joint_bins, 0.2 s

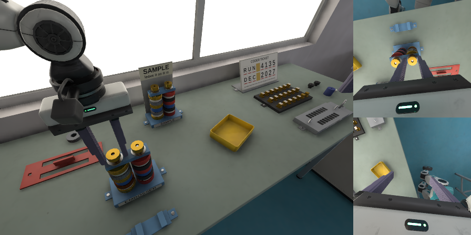R joints 158 68 -121 106 -57 115 -49, 328 -367 1172, 0 0 -100, -100 3 0, 128. L joints 132 32 -118 114 121 -75 91, 380 126 1023, 0 0 -100, -38 92 0, 39. Torso joints 351. Base. Head -4 41. Camera 154 -6 1328, 75 -6 -66, -8 -100 0

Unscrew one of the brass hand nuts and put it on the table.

128 128 128 128 128 128 128 255 115 133 143 128 119 118 45 78 128 128 128 128 128 128
